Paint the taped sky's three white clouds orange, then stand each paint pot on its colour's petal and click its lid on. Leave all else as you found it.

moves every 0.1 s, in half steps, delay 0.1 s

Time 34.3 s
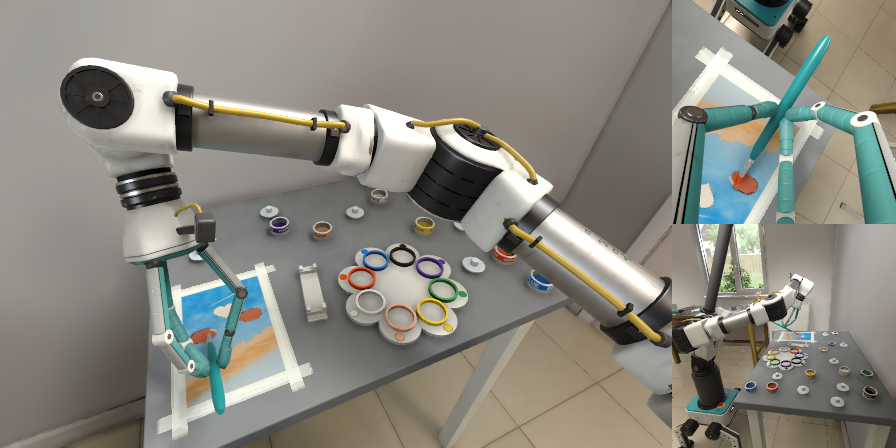C539 R461597305523587455412499453006t500487698i504506697m495506697e535548339

R514492495
R507486499
R503484516
R503486534e497492497
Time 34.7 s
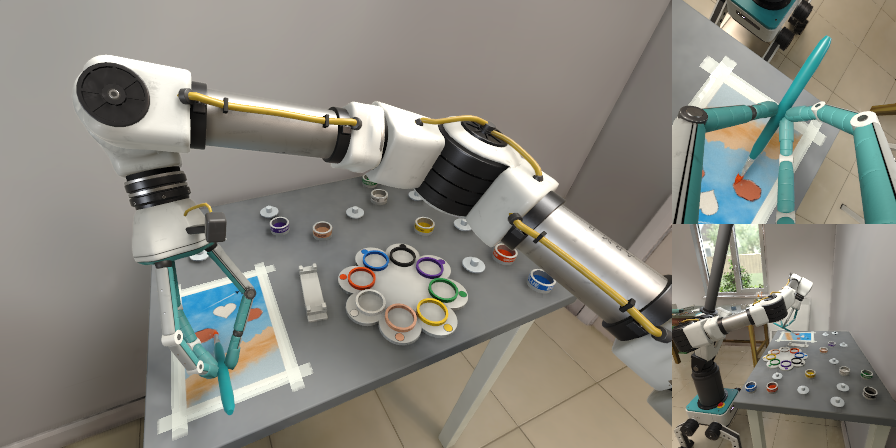C539 R463596304523587455412499453006t500487698i504506697m495506697e537548341

R504494550
R504500553e499494498
R502502538e497496497
R500500518
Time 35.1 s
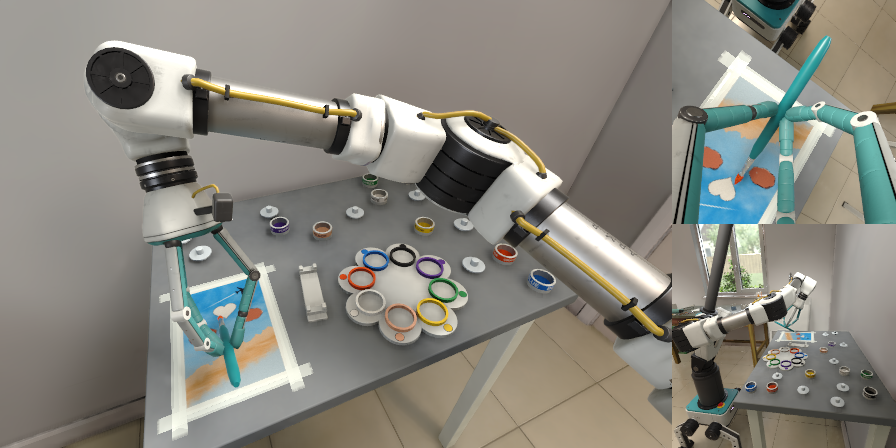C539 R463595312523586455412499453006t500487698i504506697m495506697e538546340

hold
hold
hold
R500506497
R500510497
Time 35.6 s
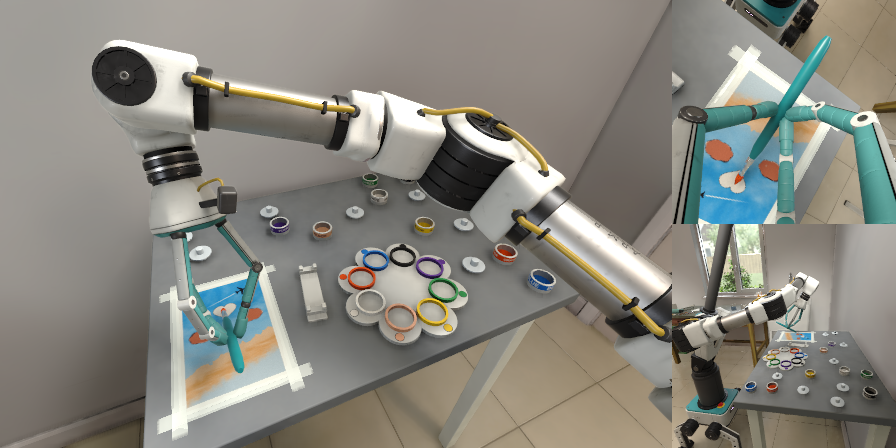C539 R463595314523586455412499453006t500487698i504506697m495506697e538546340

R507510502
R514506509
R516500510
R515498508
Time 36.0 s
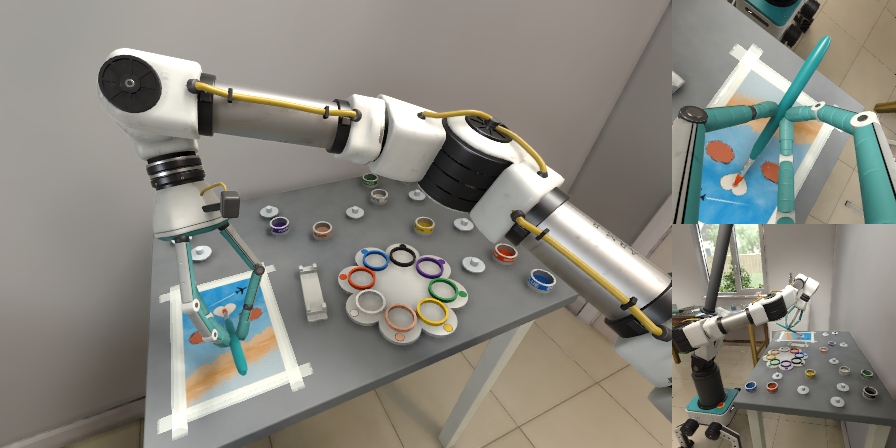C539 R464597315523587455412499453006t500487698i504506697m495506697e539547342

R510498499
R505498490
R495498483
R488498481
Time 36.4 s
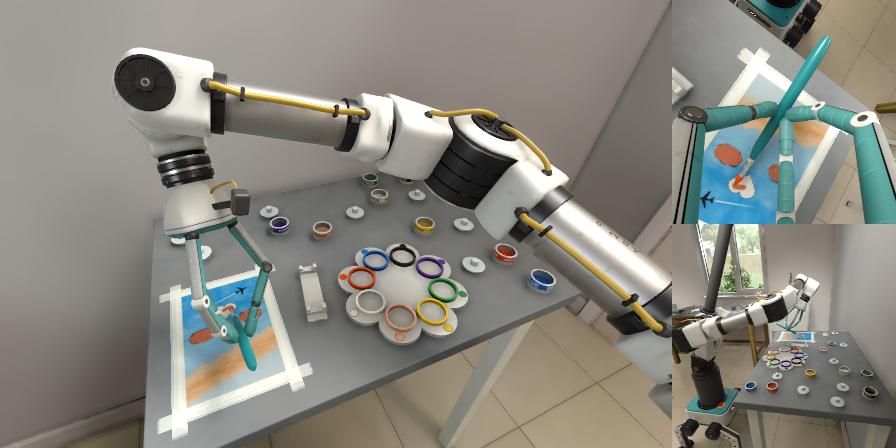C539 R466597315523587455412499453006t500487698i504506697m495506697e541547343

R484498482
R484498488
R482498495
R484498500
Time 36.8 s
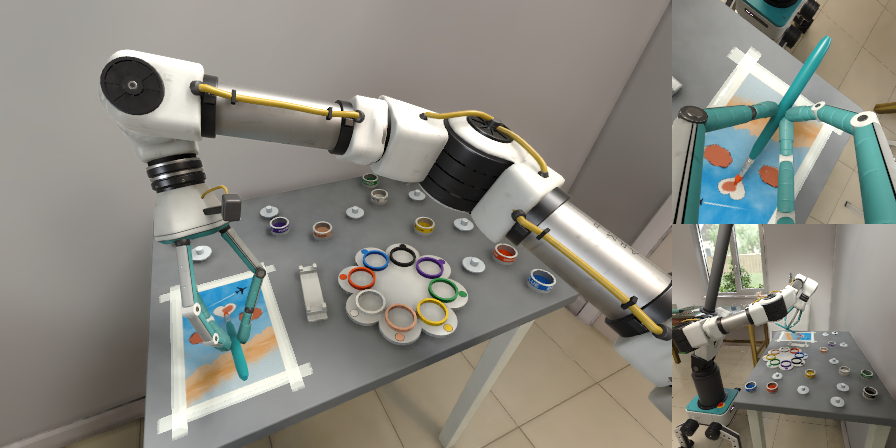C539 R464597313523587455412499453006t500487698i504506697m495506697e538547341

R487500503
R492500507
R498498507
R507498508
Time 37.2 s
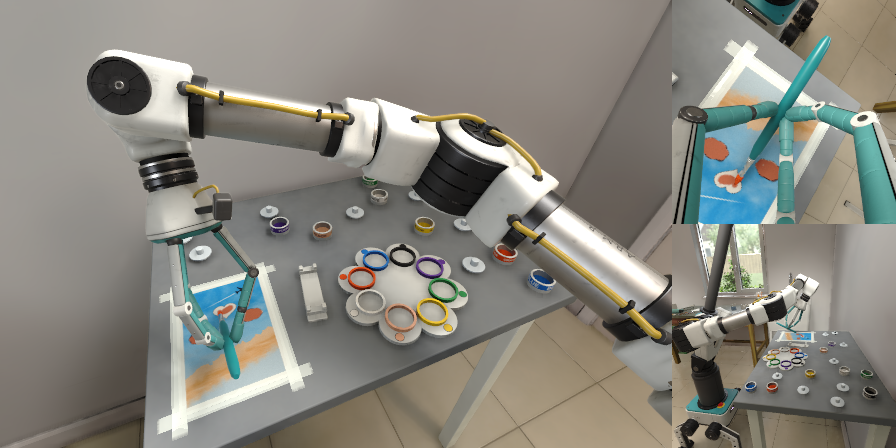C539 R462597314523586455412499453006t500487698i504506697m495506697e536548340

R512498508
R516498510
R516498510e511500509
R515498508e509498508
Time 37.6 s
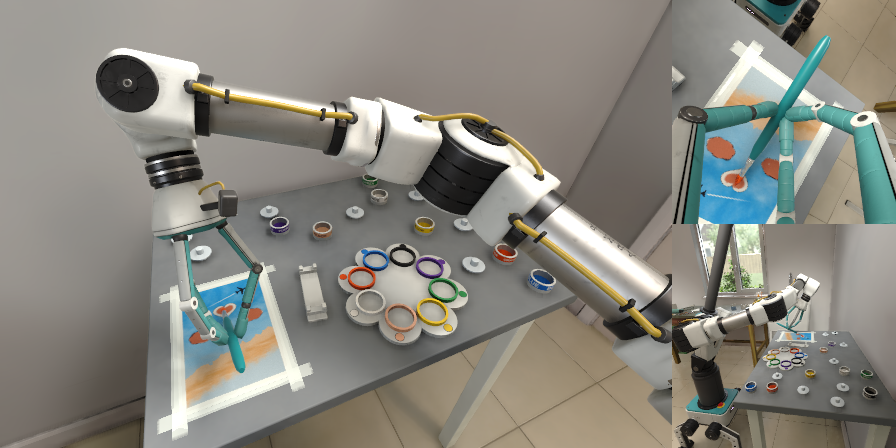C539 R463597316523587455412499453006t500487698i504506697m495506697e538548341

R515498505
R514498501
R513498497
R512498492
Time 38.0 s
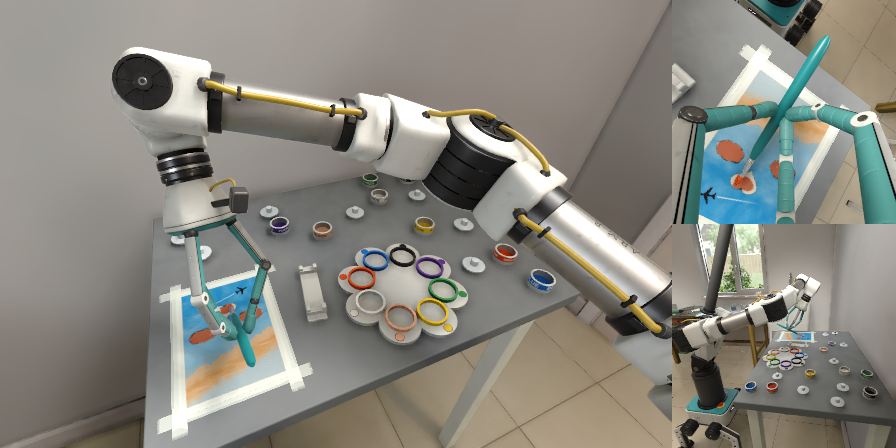C539 R466597317523587455412499453006t500487698i504506697m495506697e540547343

R508498488
R504498486
R495498483
R491498481
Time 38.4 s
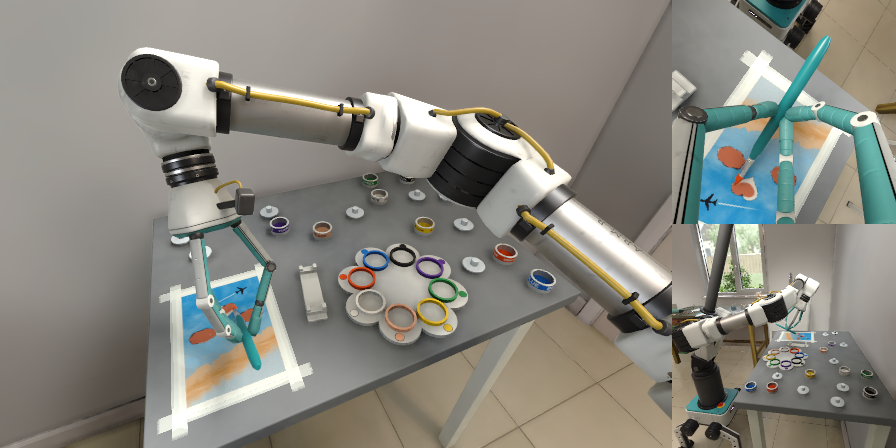C539 R467597315523587455412499453006t500487698i504506697m495506697e542547343

R487498479
R488498481
R490498482
R492498485
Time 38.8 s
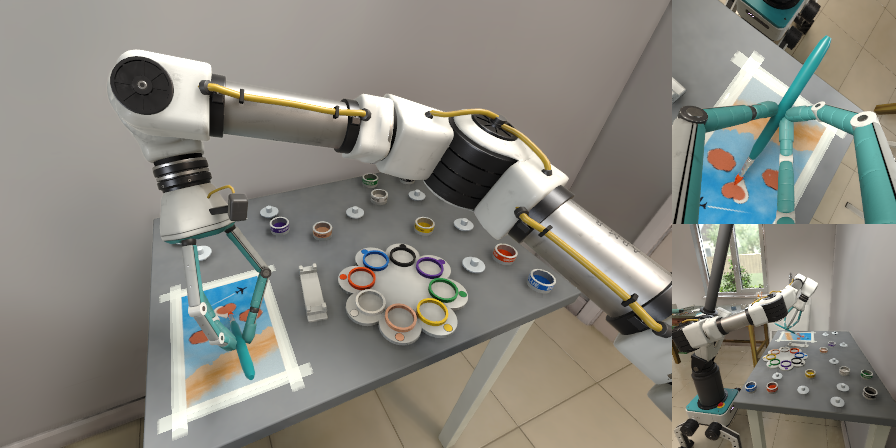C539 R465597313523587455412499453006t500487698i504506697m495506697e540547342

R491498492
R486498499
R480500504
R478500506
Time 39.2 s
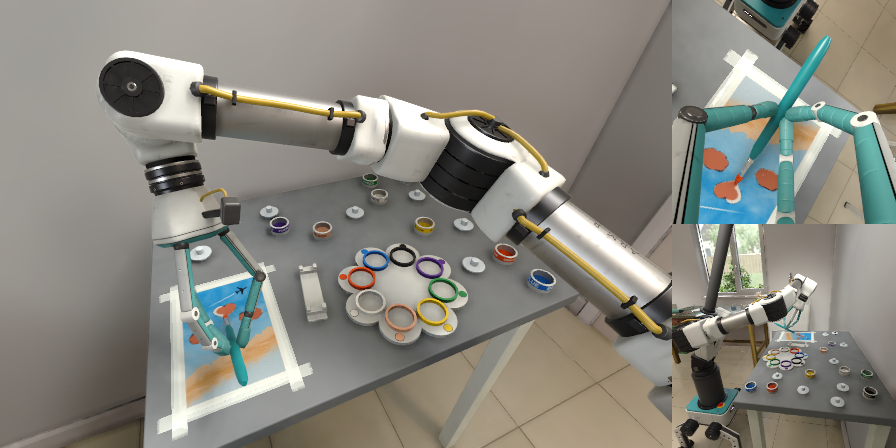C539 R464596312523587455412499453006t500487698i504506697m495506697e538547341

R478500506
R483498507
R491498511
R499498511
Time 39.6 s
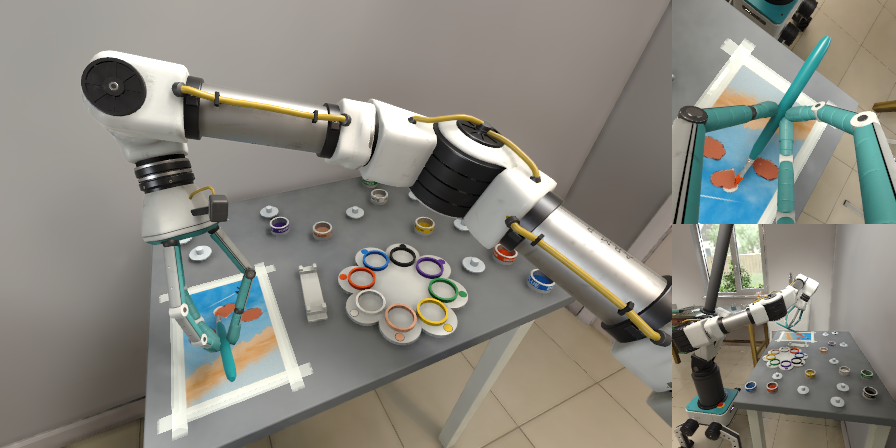C539 R460597313523586455412499453006t500487698i504506697m495506697e534548338

R511498512
R518496511e511498509
R514492507e510494505
R508482503
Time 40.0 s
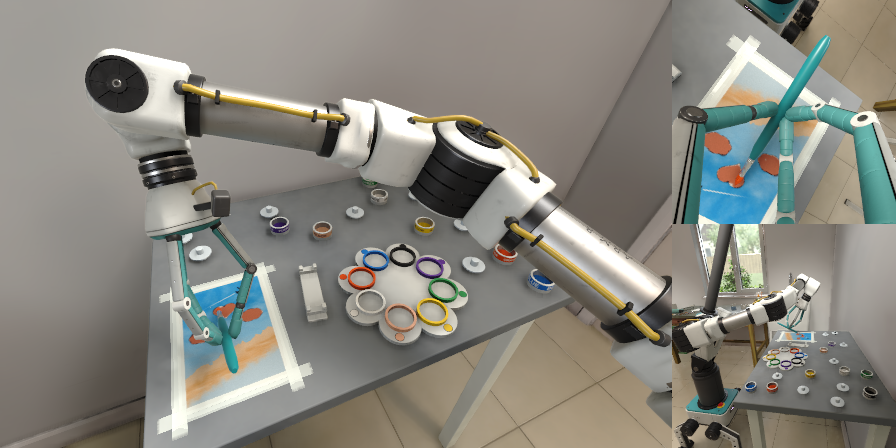C539 R462597316523586455412499453006t500487698i504506697m495506697e536547340

R504470499
R506458500503502500500
R517446507512506505500
R530442516521512508500
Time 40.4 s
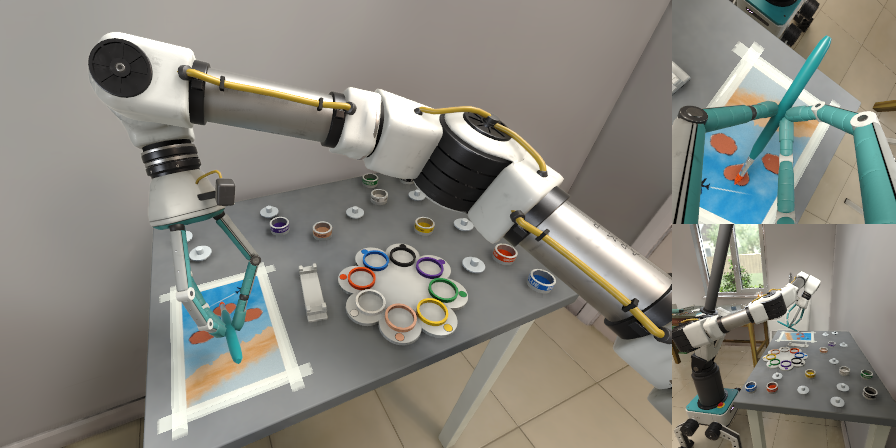C539 R463592316522587456411499454006t500487698i504506697m495506697e538543339

R547460533529516512500e582452532
R561486548533518513500
R567510561533520513500
R569524567536520514500
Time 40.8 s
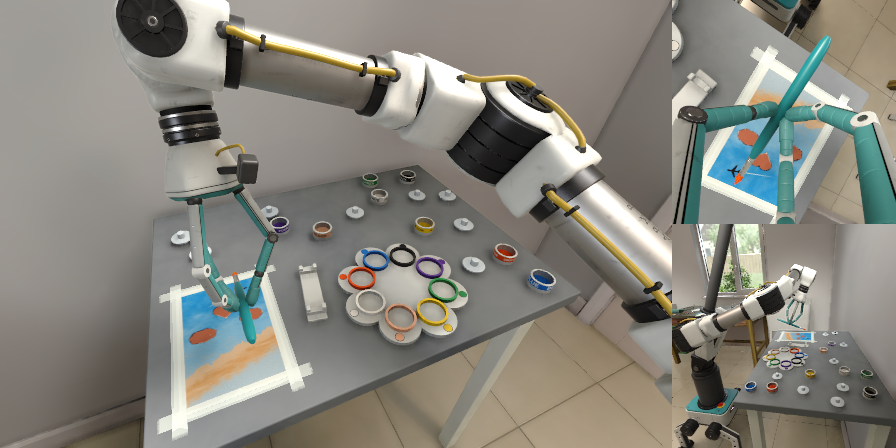C539 R468586322514593467408500460006t500487698i504506697m495506697e548537344

R568530568536520511500e605486535
R566534570536520511500
R563538572532518509500
R558544569527514506500
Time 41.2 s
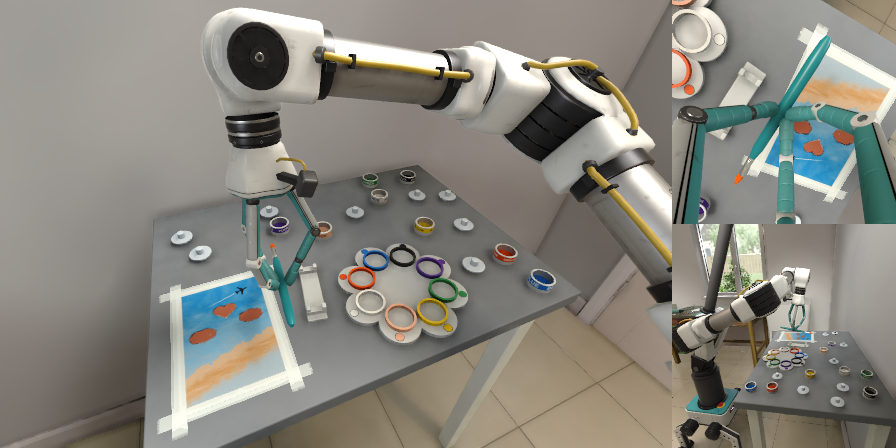C539 R480592337503599488404500473006t500487698i504506697m495506697e571534351

R543548552518508503500
R526546530
R511532512
hold
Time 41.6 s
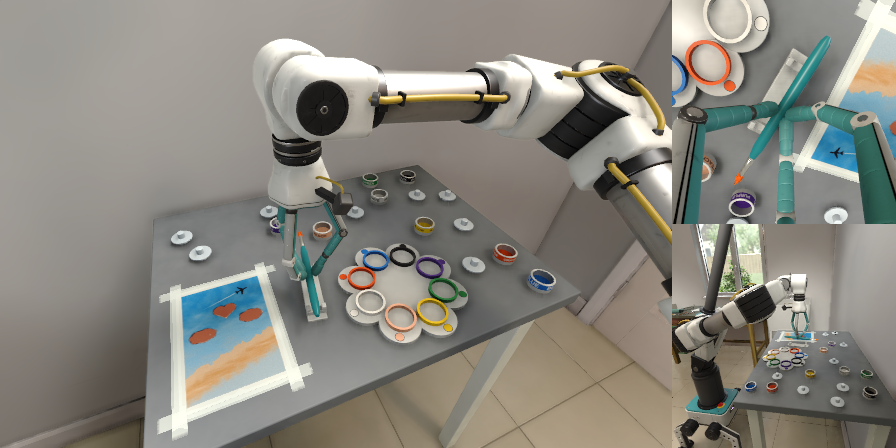C539 R487600346500600498403500478006t500487698i504506697m495506697e578537354

hold
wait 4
R497498497
hold
hold
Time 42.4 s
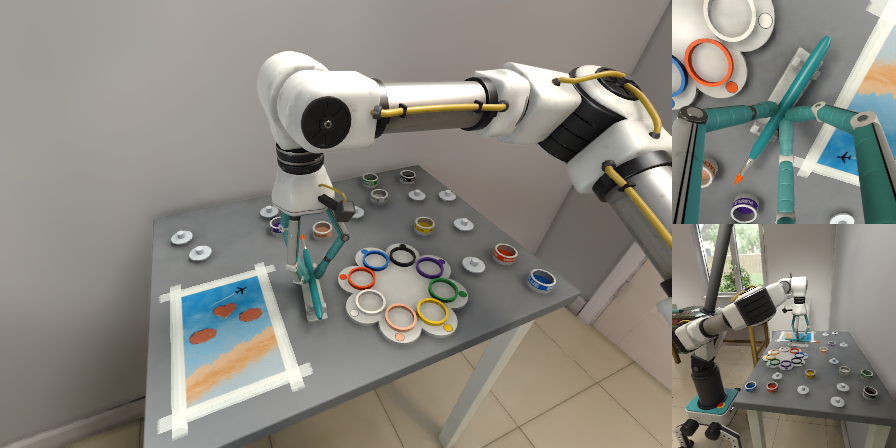C539 R487602347501600499403500478006t500487698i504506697m495506697e578537355

hold
R499504496
R499510496
R499514496
R500514497e504510505
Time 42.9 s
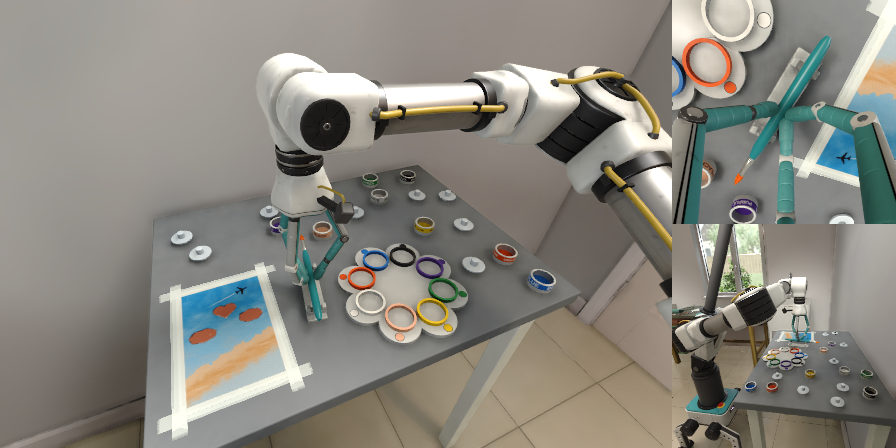C539 R487603346501600499403500478006t500487698i504506697m495506697e578538355

R500512497e501504502
hold
R499502498
hold
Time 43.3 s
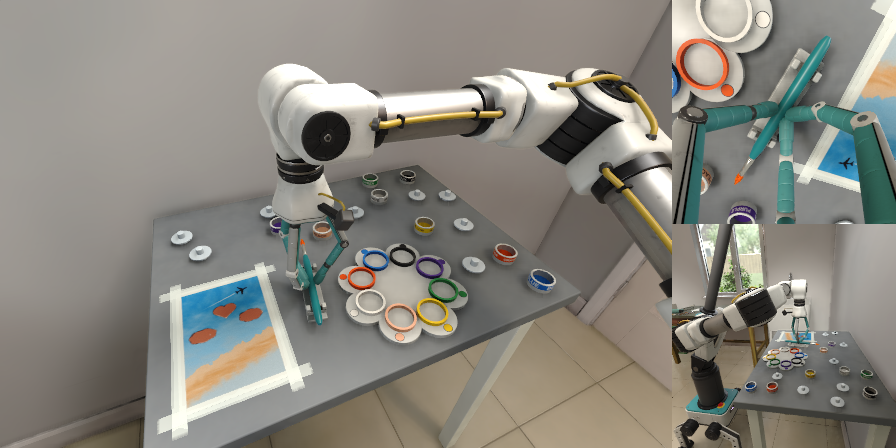C539 R487605346501600499403500478006t500487698i504506697m495506697e578538355

R499500498
hold
hold
Rt500511496i492492496m509492496
R500496497t500497499i507500500m494500500
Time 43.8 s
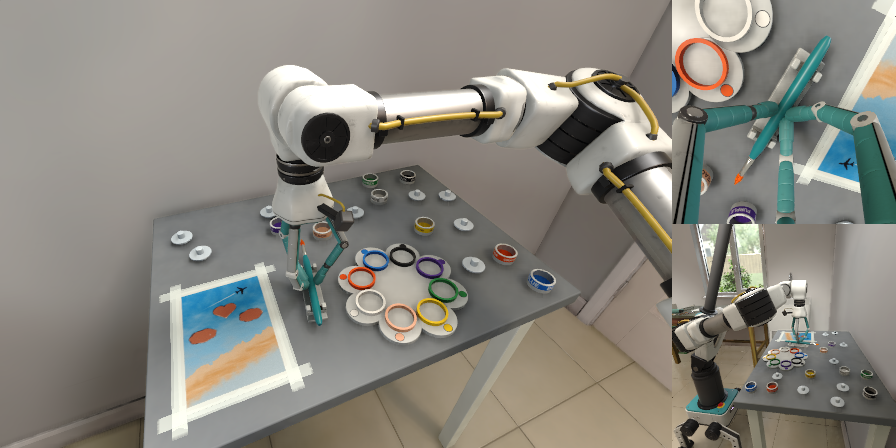C539 R487605346501600498403500478006t500487698i504506697m495506697e578538355

R500494497t500481501i523510503m478510503
R499490498t500475501i529513503m472513503
R497478500t500479501i524513502m476513502
R494462508t500491500i511506500m489506500
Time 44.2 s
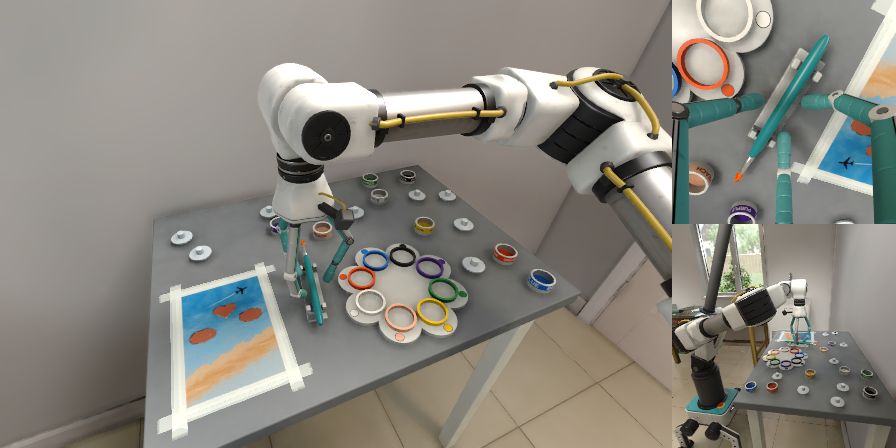C539 R487604346501600498403500478059t500463699i531518700m469518700e578538355

R484446533i503502500m497502500
R472440562500498500500
R458456595500496500500e450502491
R450476616501492502500e435516493
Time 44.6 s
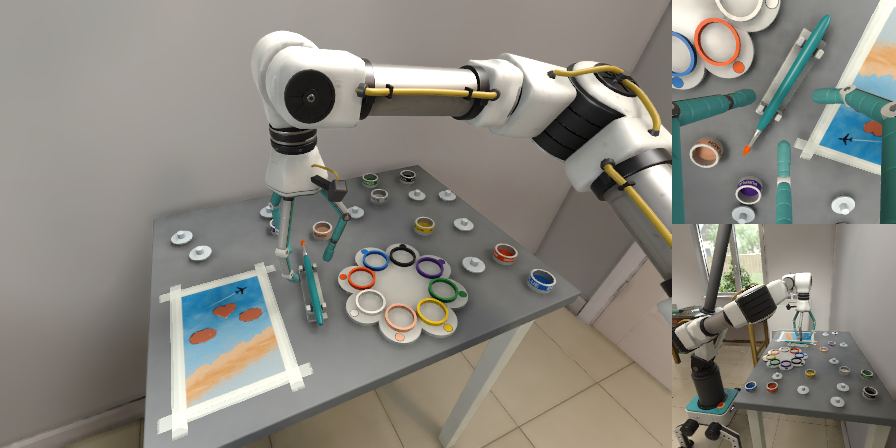C539 R483595355500600498403500477065t500461699i534520699m466519699e574536353

R445494628503492500500e426522488
R443502630504492502500e413530486
R447514624504492502500e406534481
R452526612504492502500e405538477
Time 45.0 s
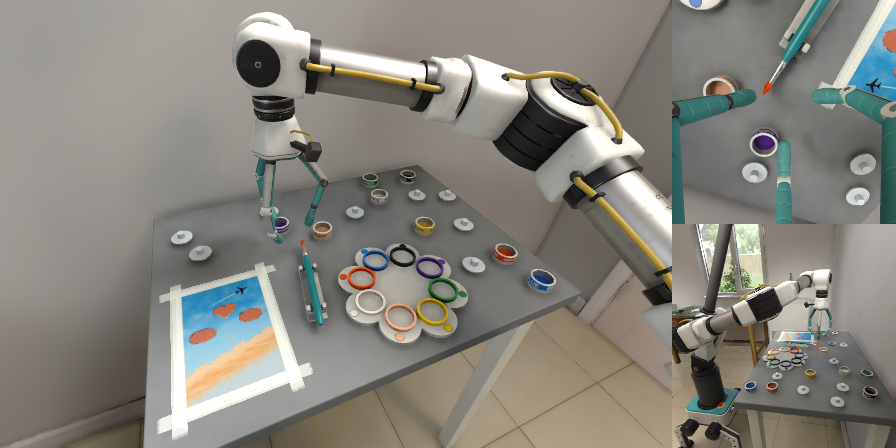C539 R475595374500600498404500473065t500461699i534520699m466519699e564538351

R466538580
R481542546
R492530518
hold
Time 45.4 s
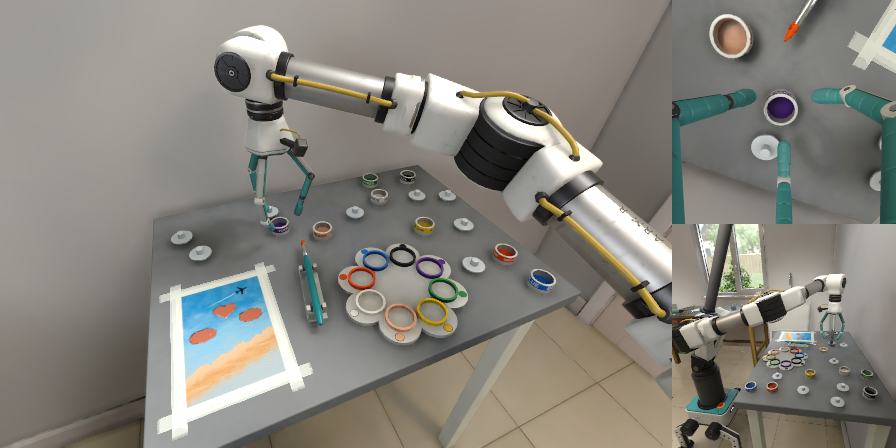C539 R470601387500600499405500470065t500461699i534520699m466519699e552544348

R499504498
hold
hold
hold
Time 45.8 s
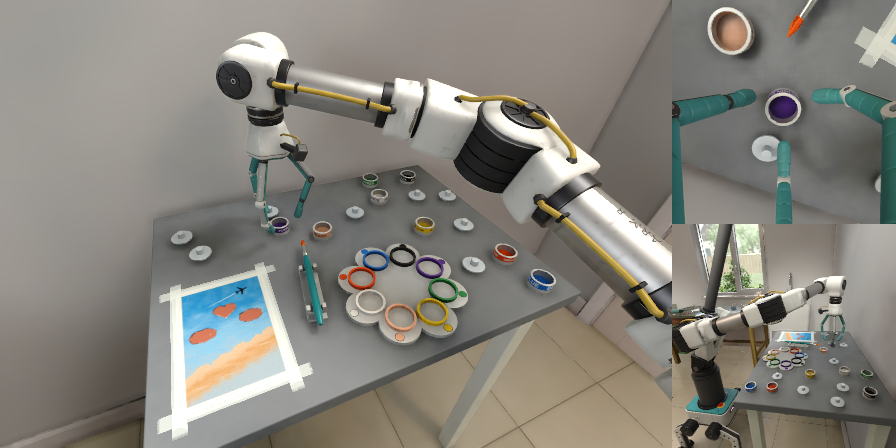C539 R469603388500600500405500470065t500461699i534520699m466519699e552545349

R500512497t500505500i495497500m505497500
R500524497t500511500i490494500m510494500
R500526497t500512500i490494500m510494500
R500516497t500511500i490494500m510494500
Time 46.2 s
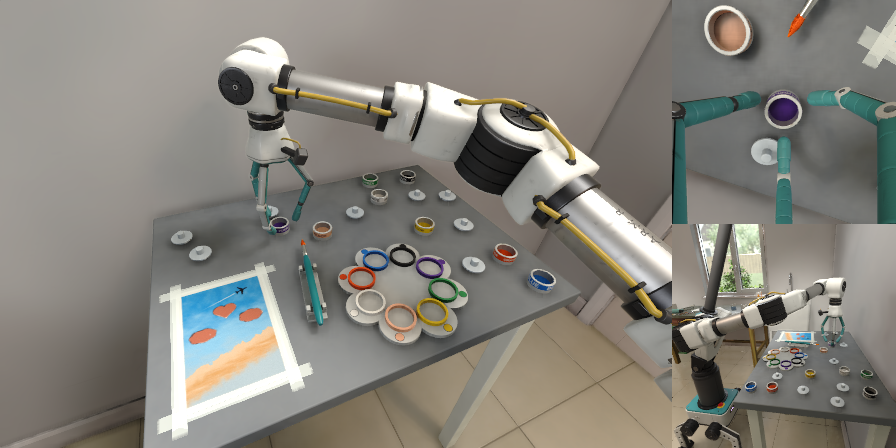C539 R469605388500600500405500470050t500469699i527516700m473516700e553546349

R500504497502500499500t500503500i495497499m504497499
Rt500507498i490494497m510494497
Rt500512497i484491495m516491495
R500494497t500514496i484491495m517491495
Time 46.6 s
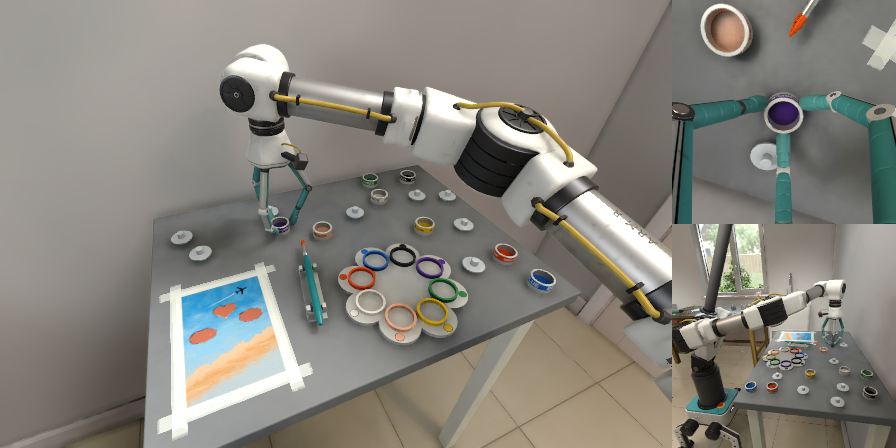C539 R469607388500600500405500470036t500475699i521512699m479512699e553547350

R502480496
R508462493t500512497i485490495
R530440482
R557430471t500511497e560464514
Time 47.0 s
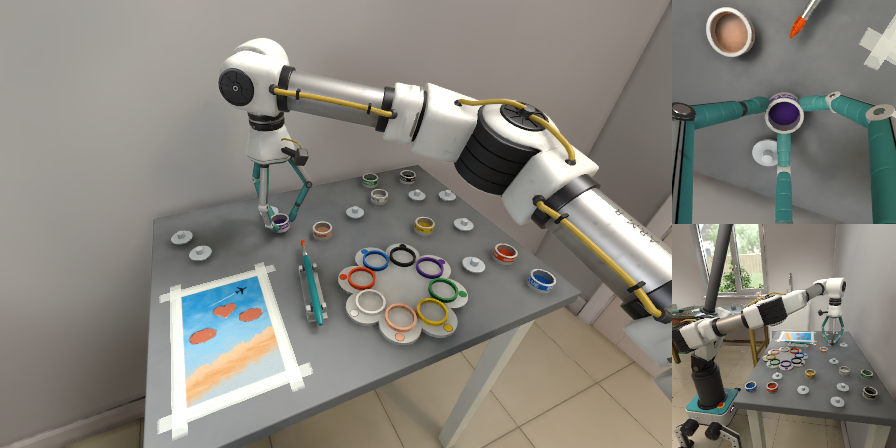C539 R471602388500600500405500470034t500477698i520512699m480512699e554545350

R589440459e605464525
R614460448e633470530
R627480442
R631490441
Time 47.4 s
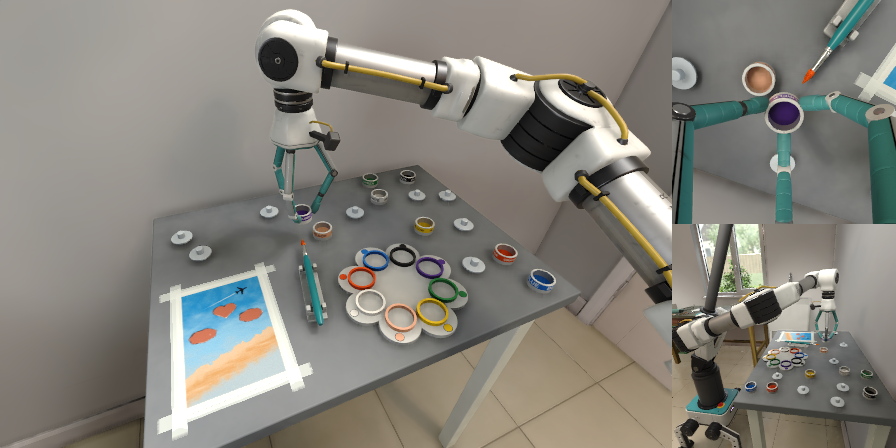C539 R485595382500600501405500470034t500477698i520512699m480512699e569540353

R631492441
R630492439e636500503
R630492439
R630494439
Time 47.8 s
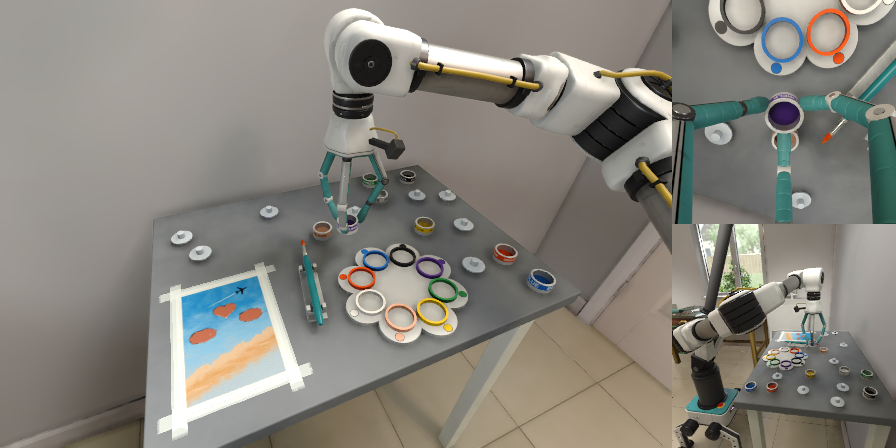C539 R507594372500600501405500470034t500477698i520512699m480512699e594538356

R630494439
R629498440
R621510444e619520472
R608528450e610524470
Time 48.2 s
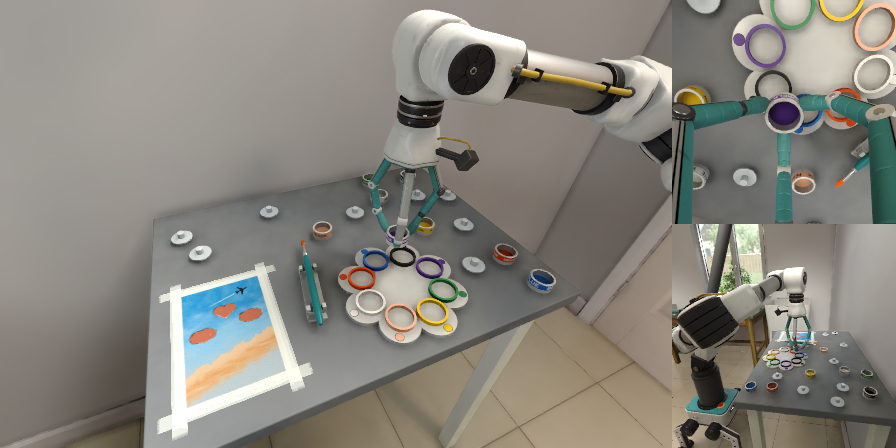C539 R532593362499600501405500470034t500477698i520511699m480512699e621540352

R575542464e578528480
R542544479
R515532490
hold
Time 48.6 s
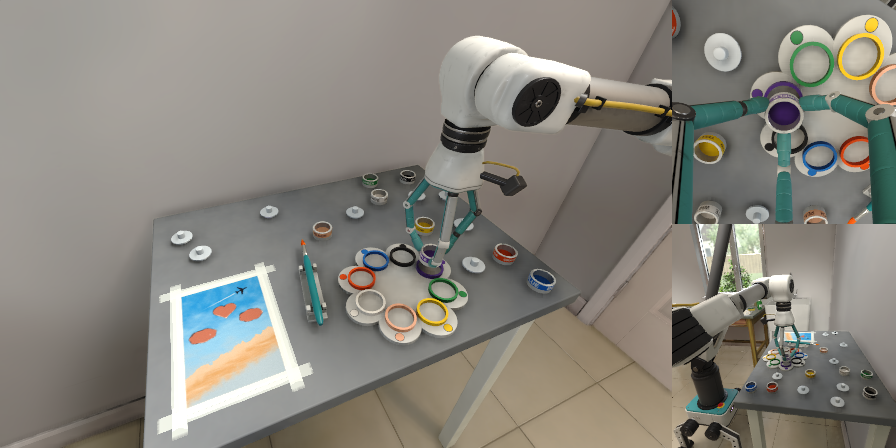C539 R542601357500600500405500470034t500477698i520511699m480512699e632544350

hold
hold
hold
R499502498
R499506498
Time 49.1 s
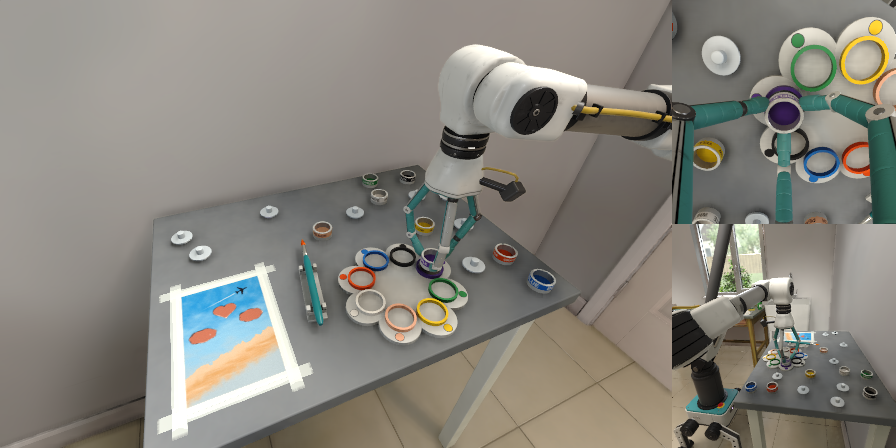C539 R542601357500600500405500470034t500477698i520511699m480512699e632544350

R499512498
R499512498
R500512497i484491495m515490495
R500508497
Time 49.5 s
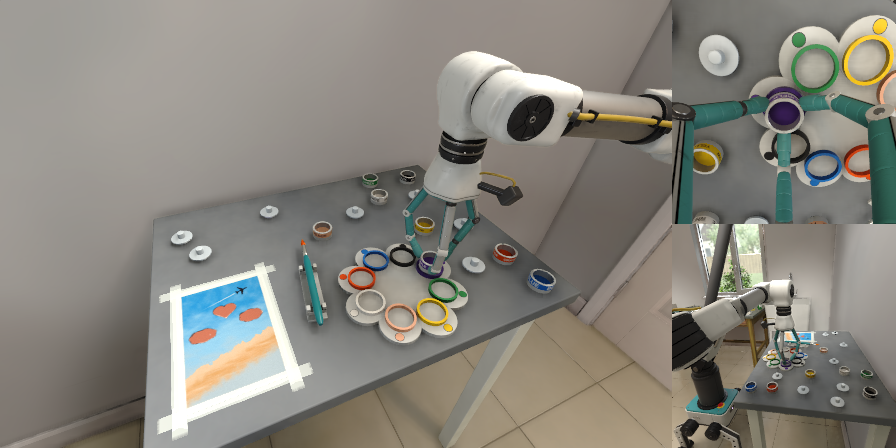C539 R542603357500600500405500470034t500477698i520512699m480512699e632545350

R500506497
hold
hold
R497498497
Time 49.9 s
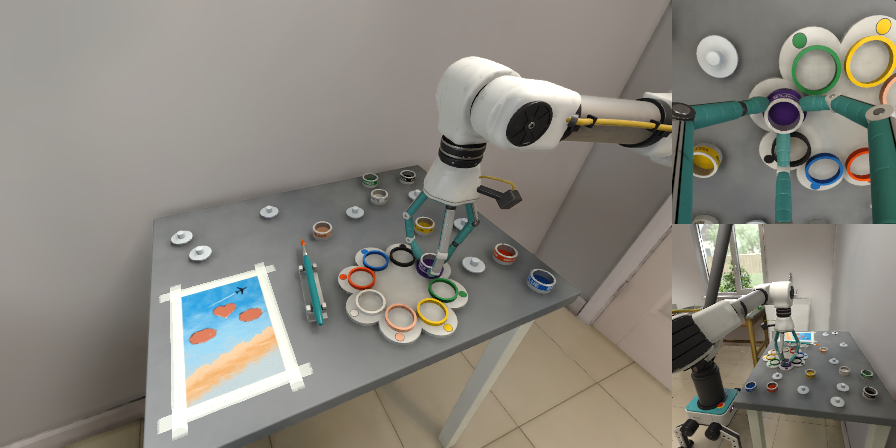C539 R542605357500600500405500470034t500477698i520512699m479511699e632546350

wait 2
Rt500506499i492495498m508496498
R499496498t500501500i500500501m501500500
Rt500499500i501500500m499501500
R499492498t500498500i501501500m499501500
R499480498t500498500i501501500m498501500
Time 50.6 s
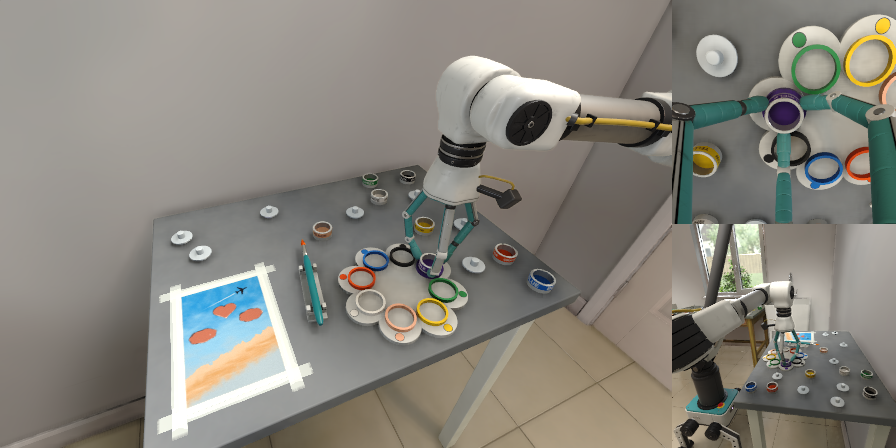C539 R542604357500600500405500470037t500475699i522513699m478512699e632546350

R500464503t500497500i502501500m498501500
R501444523t500492500i508504500m492504500
R504434550t500489500i510506500m490506500
R504442584i509505500e484490503
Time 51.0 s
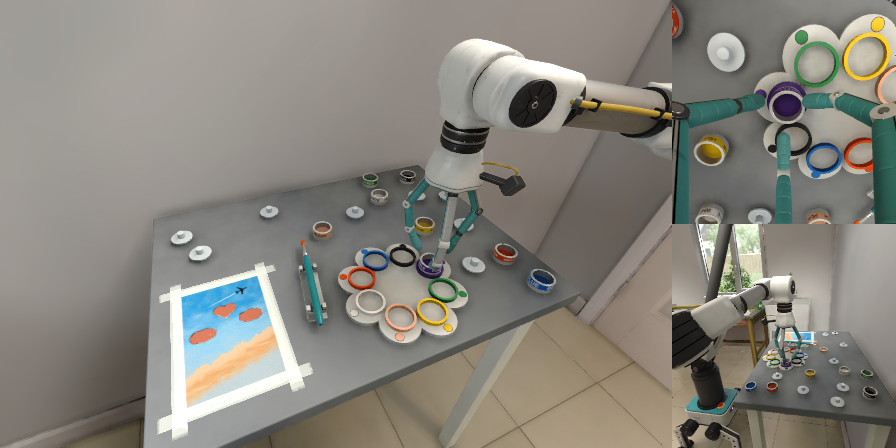C539 R542597361500600500405500470054t500467699i529516699m471516699e631544350

R507462608e483498507
R508484624t500498501e475510514
R508496631e470516518
R508500631e466518519
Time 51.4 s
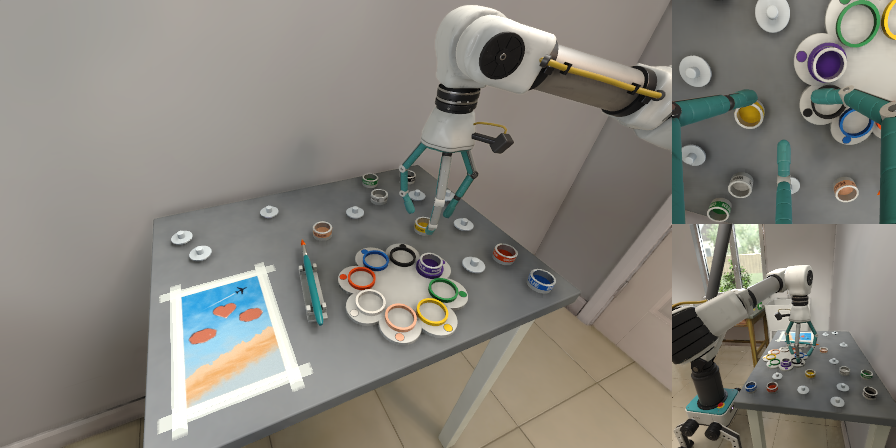C539 R543593378500600499405500470063t500462699i533519699m467519699e628543351

R508500631e461514519
R508500631e449510521
R508500631e443512520
R510500632e433512521
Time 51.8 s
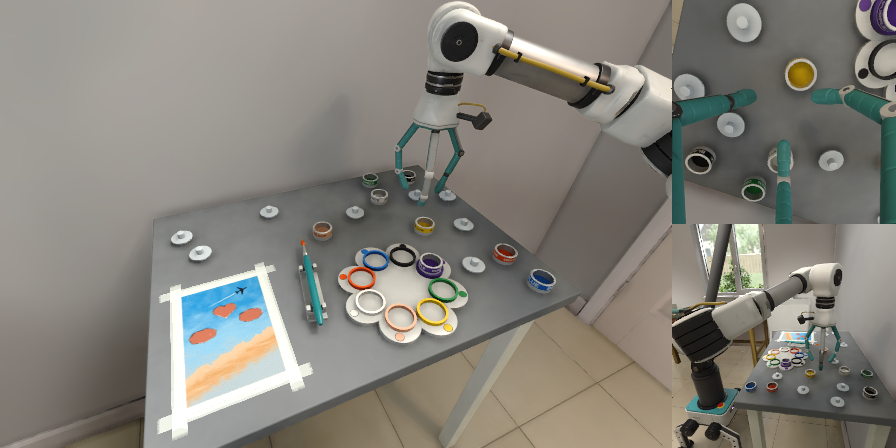C539 R545593403500600499405500470064t500461700i533519699m467519699e619545355

R510502632e418506522
R510500632
R509504628
R508520615
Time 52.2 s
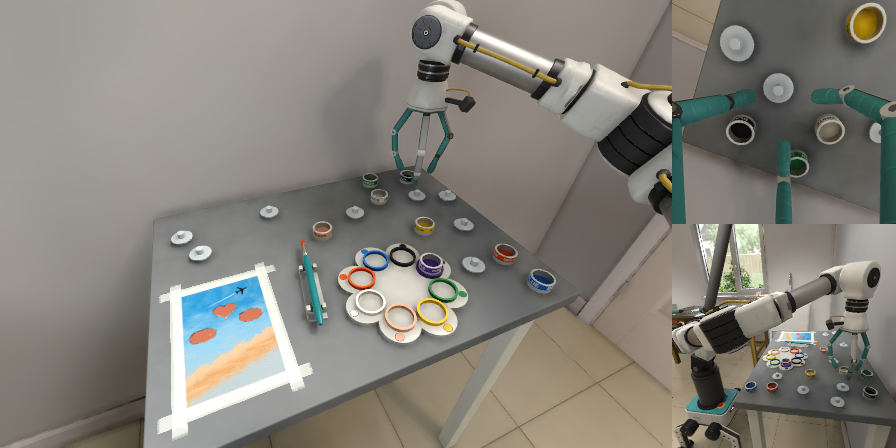C539 R546594423500600499405500470064t500461700i533519699m467519699e609545357

R506536598
R504546565
R502544536
R501530510
